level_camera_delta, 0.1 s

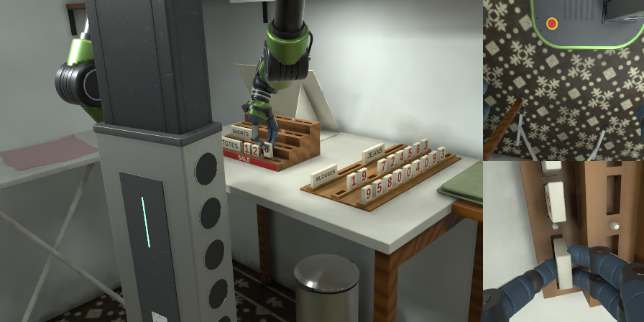R 51 465 1494, 14 98 13, 72 -19 66, 5, tips 0 -11 144, 12 11 146, -12 11 147. L -242 626 1243, 2 100 2, -66 3 -75, 126, tips 0 75 145, 12 -74 147, -12 -74 147. Base. Camera 1398, -2 33 94, 100 7 0

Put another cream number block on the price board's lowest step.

R499503500501498498495t500525486i500476487m500475487 L500500500
